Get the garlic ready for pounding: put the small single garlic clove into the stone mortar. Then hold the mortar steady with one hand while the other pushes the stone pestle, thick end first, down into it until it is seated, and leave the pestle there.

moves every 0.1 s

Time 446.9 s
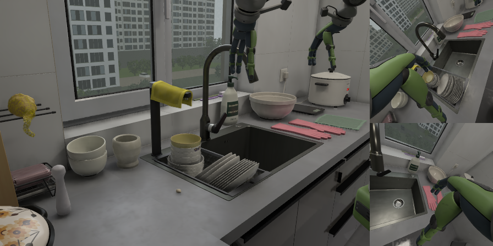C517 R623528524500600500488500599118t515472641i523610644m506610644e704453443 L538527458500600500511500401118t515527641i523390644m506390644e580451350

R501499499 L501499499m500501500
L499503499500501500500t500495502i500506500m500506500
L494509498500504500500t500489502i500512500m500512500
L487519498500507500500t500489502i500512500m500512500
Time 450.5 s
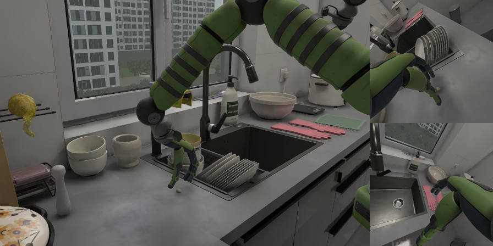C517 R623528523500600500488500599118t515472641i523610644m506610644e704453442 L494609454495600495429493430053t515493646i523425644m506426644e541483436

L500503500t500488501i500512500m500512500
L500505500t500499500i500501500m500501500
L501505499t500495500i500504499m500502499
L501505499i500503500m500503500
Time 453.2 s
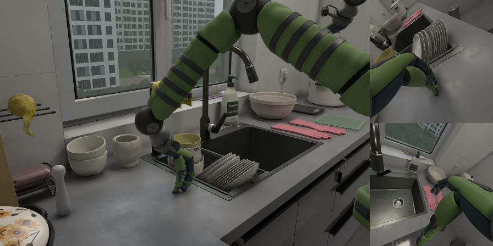C517 R623528523500600500488500599118t515472641i523610644m506610644e704453442 L493616455496600495429494430011t515473646i523446644m506448644e537489438

Li500505500m500505500
Lt500496499i500505500m500505500
Lt500499500i500501500m500500499
L501501498t500495500i499502499m500500499
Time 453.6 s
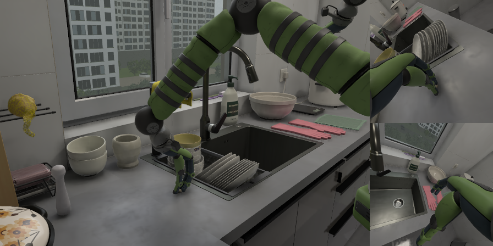C517 R623528523500600500488500599118t515472641i523610644m506610644e704453442 L493616455496600495429494430008t515472646i523449644m506450644e537489438

Lt500494500i499502498m500501498
Lt501493500i499503499m500502500
Lm500502500
hold
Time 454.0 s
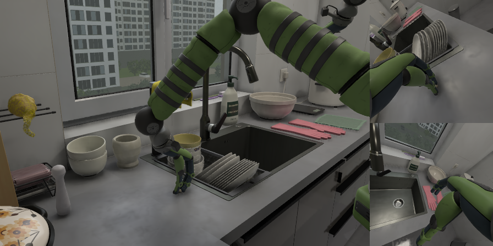C517 R623528523500600500488500599118t515472641i523610644m506610644e704453442 L493616455496600495429493430007t515471646i523449643m506450644e537489438

hold
L501493499
L500484500
L499470501501498500500
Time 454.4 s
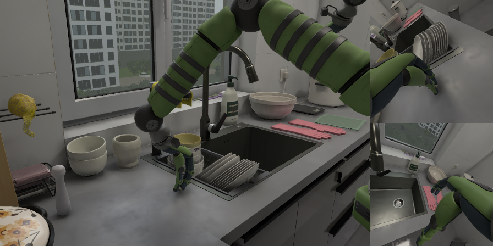C517 R623528523500600500488500599118t515472641i523610644m506610644e704453442 L493612455496600495429493430006t515471646i523449644m506450644e538487437

L497459503501495500500i499504498m500503499
L493451508502490500500e514475488
L488449514502487499500
L480453520503484499500
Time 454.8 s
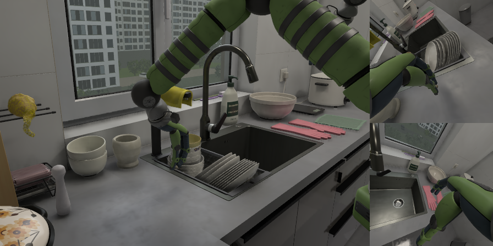C517 R623528523500600500488500599118t515472641i523610644m506610644e704453442 L490597458496600497437495423006t515471646i523449643m506451644e543478432

L474459525503484499500
L469467531503483499500
L466475535503483499500
L463485538503483500500e491520515
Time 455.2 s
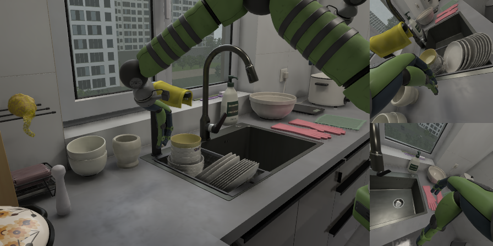C517 R623528523500600500488500599118t515472641i523610644m506610644e704453442 L477583471499600500458499409006t515471646i523449643m506451644e543478432

L462491539503484500500
L461496539503484500500
L461498539503484500500
L461500539504483500500
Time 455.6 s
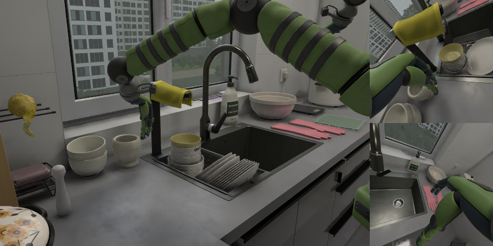C517 R623528523500600500488500599118t515472641i523610644m506610644e704453442 L464581485500600502475502403006t515471646i523449643m506451644e538489437

L462501539504483500500
L464503536503485500500
L468505532503486500500
L476507524503489501500
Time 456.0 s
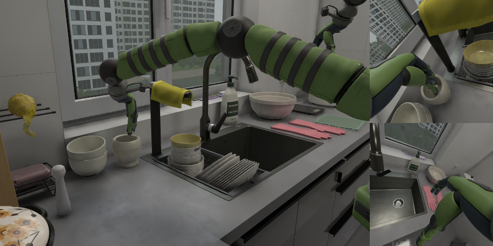C517 R623528524500600500488500599118t515472641i523610644m506610644e704453442 L448583501500600506498506400006t515471646i523449643m506451644e531503441

L484508515502492501500
L492505507t499494500i500503499
hold
hold
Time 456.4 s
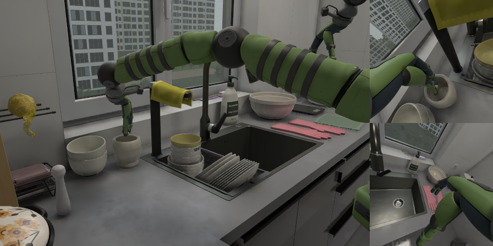C517 R623528523500600500488500599118t515472641i523610644m506610644e704453442 L445585504499600507503507400006t514471646i523450643m506451644e528509442

Lt500496500i500502500
hold
L501502499
L501509498e499508503
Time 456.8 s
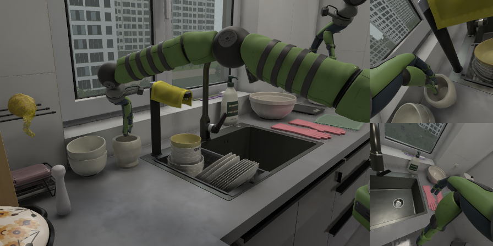C517 R623528523500600500488500599118t515472641i523610644m506610644e704453442 L445586504499600507503507400006t514471646i524450644m506451644e529509442

L501516497e499511504
L502521497
L501522497
L501520498
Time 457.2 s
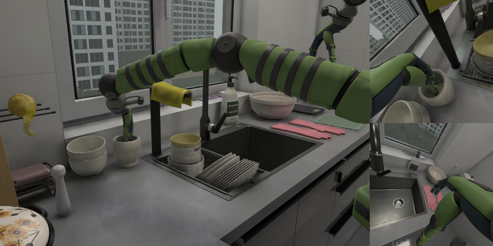C517 R623528523500600500488500599118t515472641i523610644m506610644e704453442 L445594503499600507503507400006t514471646i524450644m506451644e528513443

L501514499
Lt501495500
hold
L501498498500500499500
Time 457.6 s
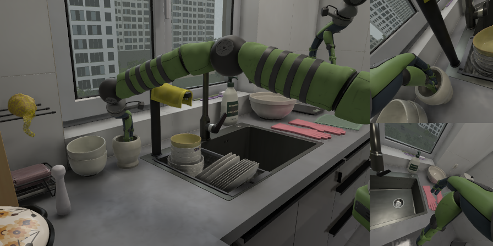C517 R623528523500600500488500599118t515472641i523610644m506610644e704453442 L445597503499600507503507400006t514471646i524450644m506451644e527515443

hold
hold
Lt501497500m500502499
Lt500499500i500501500m500501500
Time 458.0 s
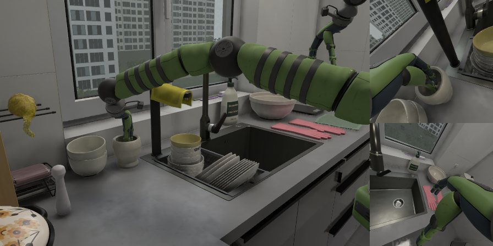C517 R623528523500600500488500599118t515472641i523610644m506610644e704453442 L445597503500600507503507400006t515471646i524449644m506451644e527515443

Lt500501500i500499500m500499500
Lt500501500i500499500m500498500
Lt500502500i500498500m500497500
Lt500503500i500497500m500497500
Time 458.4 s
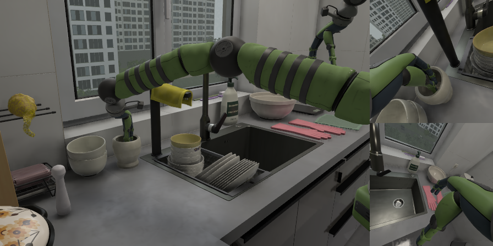C517 R623528523500600500488500599118t515472641i523610644m506610644e704453442 L445597503500600507503507400010t515473646i524448644m506448644e527515443

Lt500505501i500494500m500493500
Lt500503500
Lt500501500
hold
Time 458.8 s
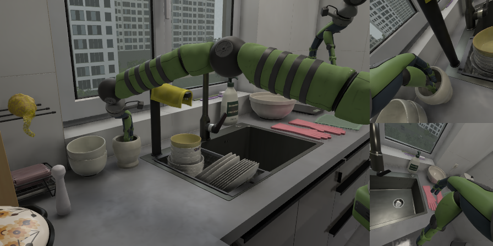C517 R623528523500600500488500599118t515472641i523610644m506610644e704453442 L445597503500600507503507400019t515476647i524442644m506442644e527515443

L502498500
L502493501
L501487502
L501478503
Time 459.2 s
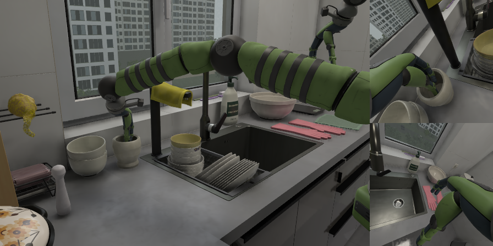C517 R623528523500600500488500599118t515472641i523610644m506610644e704453442 L445594504500600507503507400019t515476647i524442644m506442644e527515443

L501474503
L501475503
L501480502
L501488501
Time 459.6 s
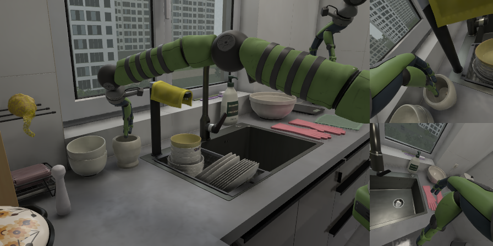C517 R623528523500600500488500599118t515472641i523610644m506610644e704453442 L445586505500600507503507400019t515476647i524442644m506442644e528512442

hold
hold
hold
L501500492504500501500t500505500i499495500m500495500
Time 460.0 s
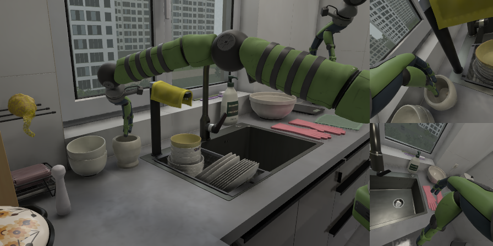C517 R623528523500600500488500599118t515472641i523610644m506610644e704453442 L445586506500600507503507400019t515476647i524442644m506442644e528511442

L501502484509500501500t500507500i499493500m500493500
L501504475514500501500e497482485
L501507470516500500500
L501515474518500500500
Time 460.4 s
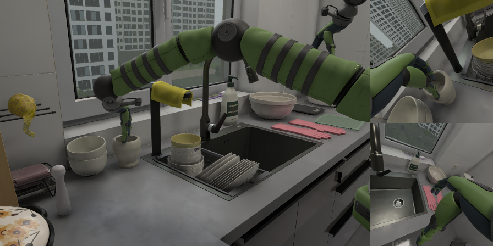C517 R623528523500600500488500599118t515472641i523610644m506610644e704453442 L445588497499597525503525403033t515483647i523435644m506435644e527505437

L501521482517500501500
L501523490512500501500
L501519496
L502511499
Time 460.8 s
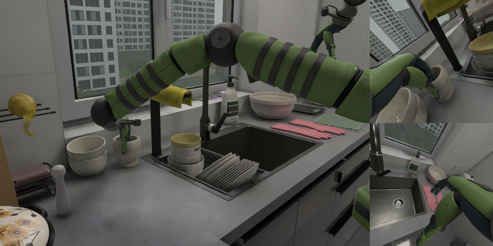C517 R623528523500600500488500599118t515472641i523610644m506610644e704453442 L445597495498592538502538408033t515483647i523435644m506435644e523507431

hold
hold
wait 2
Lt500497500i500504499m500504499
L501498499t500495500i500506499m500506499
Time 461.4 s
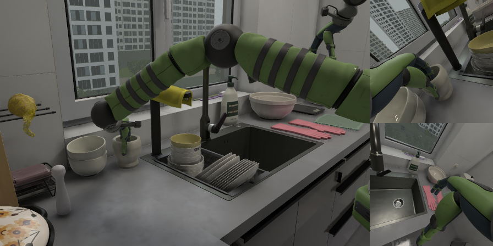C517 R623528523500600500488500599118t515472641i523610644m506610644e704453442 L445597495498593538502538407029t515481647i523437644m506437644e522508431

Li500506500
Lt500495500i500505500m500505500
Lt500495500i500505500m500504500
Lt500495500i500505500m500504501
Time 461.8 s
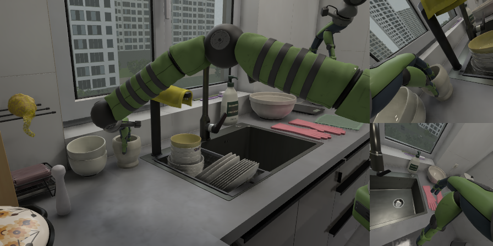C517 R623528523500600500488500599118t515472641i523610644m506610644e704453442 L445597495498593538502538407017t515476647i523444644m506444643e522508431

Lt500496500i500505500m500505500
Lt500501500i500502500m500505500
Li500500499m500506500
Lt501490500i499506497m500502498
Lt501478499i498512495m499504497
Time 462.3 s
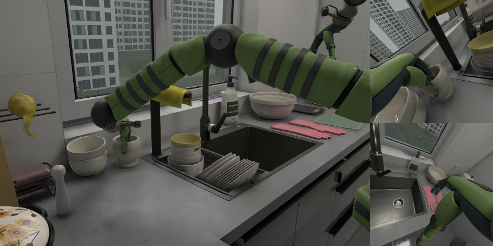C517 R623528523500600500488500599118t515472641i523610644m506610644e704453442 L445597495499593538502538407013t515476647i523447643m507448644e522508431

Lt502469497i497516493m499506495
Lm499508496
Li497516493m500509495
Lm500510495
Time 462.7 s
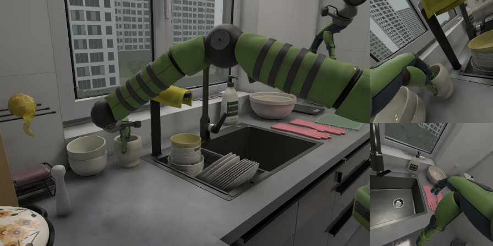C517 R623528523500600500488500599118t515472641i523610644m506610644e704453442 L445597495499593537502537407010t513472646i522448643m506446644e522508432

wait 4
L501497499
hold
hold
L502491498t505472497
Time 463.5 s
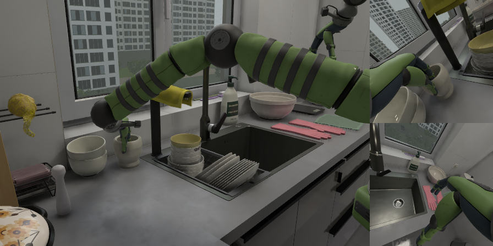C517 R623528523500600500488500599118t515472641i523610644m506610644e704453442 L445597495499593537502537407009t513472646i522449643m507446644e522508432

L504486495
L510483488
L517485480
L524487470501501500500
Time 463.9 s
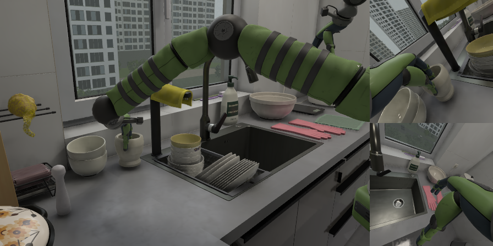C517 R623528524500600500488500599118t515472641i523610644m506610644e704453442 L447594492498593537502537407010t513472646i522448643m507446644e525501430

L528492465501503500500e507475490
L530495462501504499500
L530498462501504499500
L530497461500504500500
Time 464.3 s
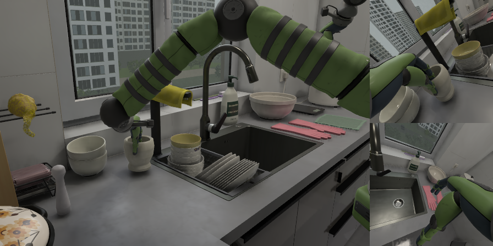C517 R623528523500600500488500599118t515472641i523610644m506610644e704453442 L458592478500593538499538407010t513472646i522448643m507446644e528491425

L530497461500504500500
L531497461501504499500
L531498461501504499500
L530497461501504499500
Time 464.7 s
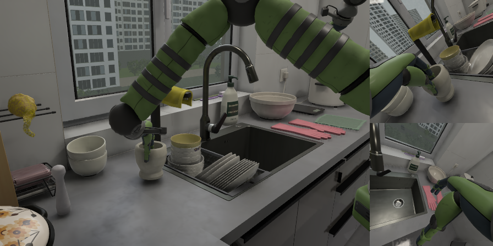C517 R623528523500600500488500599118t515472641i523610644m506610644e704453442 L470592463502593538494538408010t513472646i522448643m507446644e530483419

L530497461500504500500e505487488
L530497461500504499500
L531497461500504499500t506472497m499511494
L530497462501504499500
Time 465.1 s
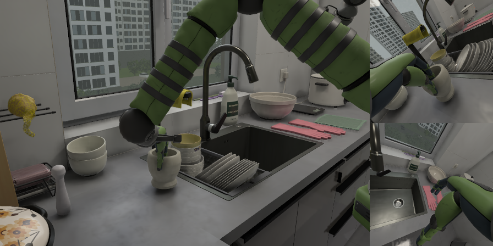C517 R623528523500600500488500599118t515472641i523610644m506610644e704453442 L480592450503593537490537408010t513472646i522448644m507446644e532478413

L530497463501504500500
L526499467
L523500472
L516504479
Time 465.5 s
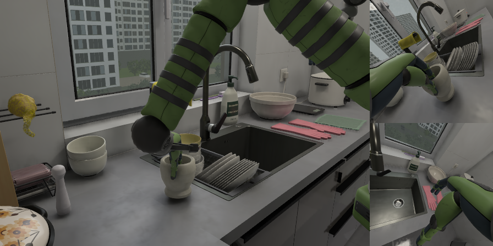C517 R623528523500600500488500599118t515472641i523610644m506610644e704453442 L491592436504593537487537408010t514472646i522448644m506446644e534474408

L511507486
L506509493
L503508496501500499500
L502504498
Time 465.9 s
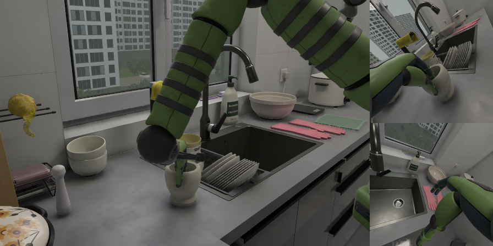C517 R623528524500600500488500599118t515472641i523610644m506610644e704453442 L494596432505593537487537408010t514472646i522448644m506446644e532476408

hold
hold
hold
hold
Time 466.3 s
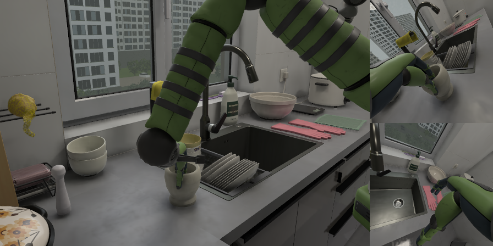C517 R623528523500600500488500599118t515472641i523610644m506610644e704453442 L494597432505593537487538408009t515472646i522448644m506447644e531477408

hold
L501499499
hold
hold
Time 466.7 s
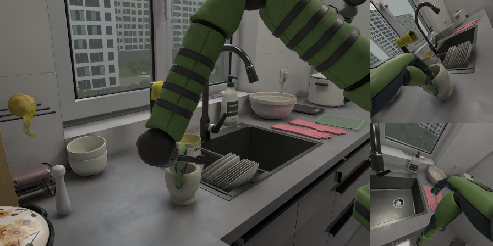C517 R623528523500600500488500599118t515472641i523610644m506610644e704453442 L494597432505593537487538408009t515471646i522448644m506446644e531477408

L501497499
hold
hold
hold
R496502494500500502500 Lt503477498i498514494m499509495
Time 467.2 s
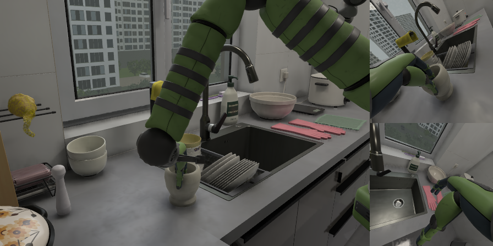C517 R623528523500600500489500599118t515472641i523610644m506610644e704453442 L494597432505593537487538408009t515472646i522448644m506447644e531477408

R489505488500500504500 L501499499t501490500i499506498m500504498
R478509478499500507500 Lt500501500i500499500m500499500
R470513471499501510500 L501499499500500500500
R463517466499501513500 Lt500502500i500499500m500498500
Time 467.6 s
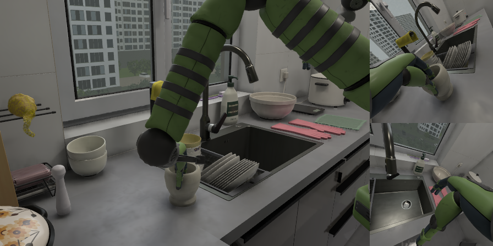C517 R615531517492600499489500599118t515472641i523610644m506610644e702452440 L494597432505593537487538408013t514473646i522446644m506445644e531477408

R460519463499501514500 L501498499t500502500i500498499m500498499
R459520462499501514500 L501491499t500505500i500496499m500495499
R458520461499501514500 L501482499t501511500i500489500m500491500
R458520461499501514500 L501468499t501514500i500485500m500487500
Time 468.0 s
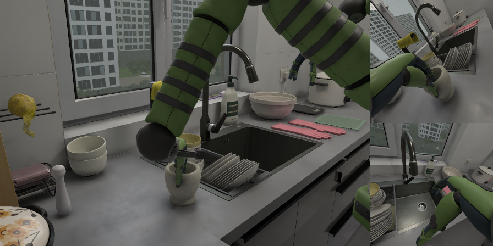C517 R596540501472596498491500600118t515472641i523610644m506610644e696452436 L494593432506593537487538408029t515481647i522438644m506437644e533475407

R458519462499501514500 L499457499500498500500t500516499i501484500m500485500
R458520461499500514500 L487454498499496500500t500510499
R458520461499500514500 L473460498499494500500
R458521462498501514500 L457473496499494500500
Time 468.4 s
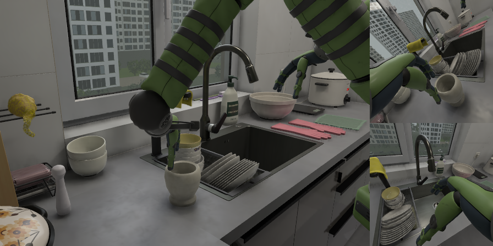C517 R578547486455589497491499600118t515472641i523610644m506610644e685453429 L487577432503593536492537407053t515493646i523425643m507424644e541466401

R458521463498501514500e460509467 L448484496499494500500
R460520466499501514500e458512461 L447492495499494500500
R463518468499501513500e458515456 L450494496499494501500
R471514473499501510500e466514465 L460496496499495501500
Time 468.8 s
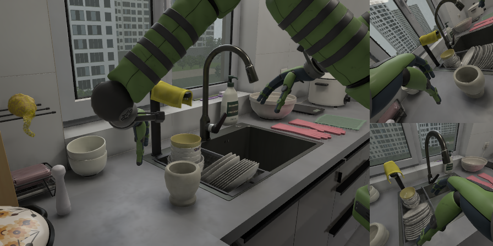C517 R564554475442581496492500600118t515472641i523610644m506610644e670457415 L469575430502594535499535406053t515493646i523425643m507424644e535472404

R480509481499501507500e478511480 L473497497499496501500
R488510489e491507506 L483498498
R491510492500501504500e504505537 L487499499500498501500
R491506492500501504500e512505556 L487499499500498500500
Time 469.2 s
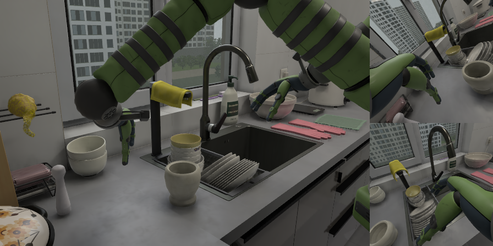C517 R556559469436577496493500600118t515472641i523610644m506610644e665460415 L459574430500594534502534406053t515493646i523425643m507424644e531476405

R490501492500500505500e512508555 L487499498500498500500
R490501491500500504500e507511547 L487498498500498500500
R490504490499500504500e503515542 L487498498500498501500
R486507488499500504500e499522542 L482498498500498501500
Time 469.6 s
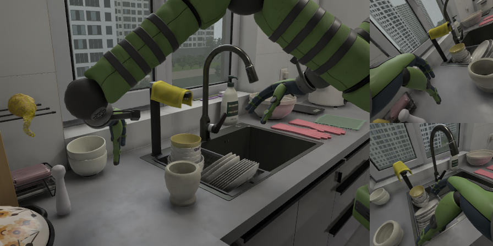C517 R552560466433574496494500600118t515472641i523610644m506610644e669464434 L454574429499594534504534406053t515493646i523425643m507424644e528479405

R475513480499500506500e488536546 L467499496499496500500
R462520472500500506500e475550544 L451500495499494500500
R455524468e463551525 L442501495499493500500
R453526468 L443502495499493501500
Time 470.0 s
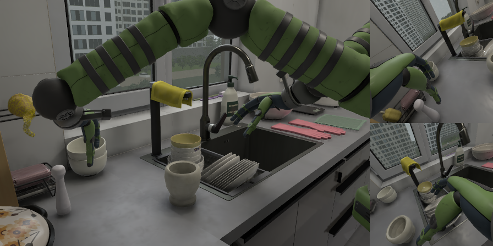C517 R539567458429570496494500600118t515472641i523610644m506610644e661480449 L437575428497595532511532406053t515493646i523425643m507424644e521491405

R453526469 L447501495499494501500
R454528472 L453502495499494501500
R457529478500500501500 L465504496499495501500
R463528483 L477505498
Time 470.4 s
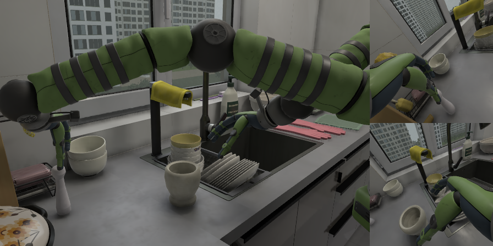C517 R519579446429570496494500600118t515472641i523610644m506610644e645494442 L418577426495595530518530406053t515493646i523425643m507424644e512507401

R472522489 L490502499500498501500
R482515494
R492507497
hold
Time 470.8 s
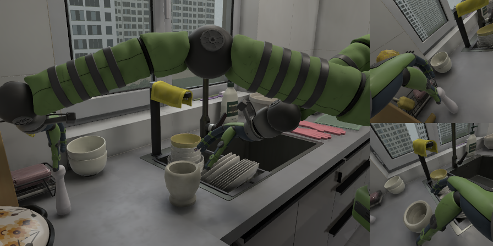C517 R512585445428570496494500600118t515472641i523610644m506610644e638503438 L416577426494595530519531407053t515493646i523425643m507424644e511510400

hold
hold
R497503499
R492509499 L501500499
R485517499 L501504498
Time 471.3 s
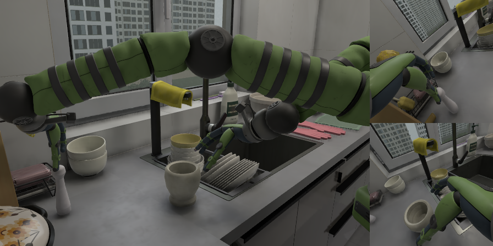C517 R510586444428569496494500600118t515472641i523610644m506610644e636506437 L416577426494595530519531407053t515493646i523425643m507424644e511510399

R480521499499500500500 L501509498
R479522498 L502513498
R481519498 L502516498501500500500
R485515498 L502515498e496514501
